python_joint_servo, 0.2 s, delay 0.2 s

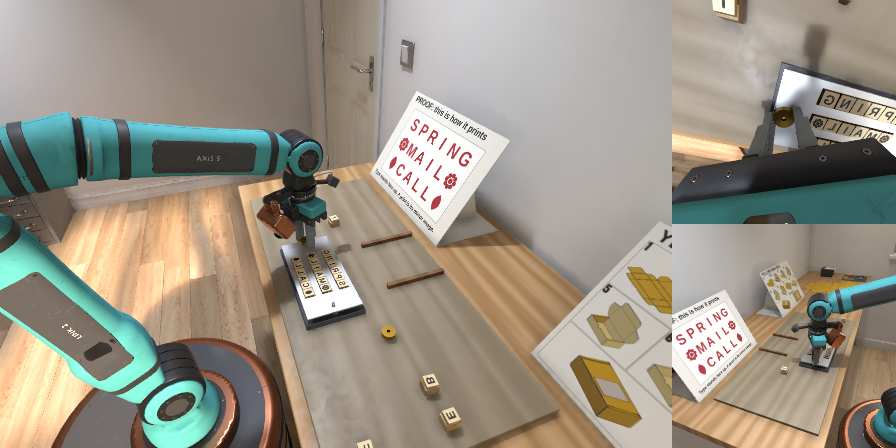R joints -30 -19 126 0 73 168, 399 196 876, 0 0 -100, 67 -74 0, 26. Camera 424 -503 1419, 6 81 -58, 100 -9 -2
arm.servo_j([-0.527, -0.326, 2.194, 0.000, 1.273, 2.932])
arm.gripper.move(0.026)

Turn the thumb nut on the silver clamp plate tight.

arm.servo_j([-0.526, -0.325, 2.193, 0.001, 1.275, 2.823])
arm.gripper.move(0.041)
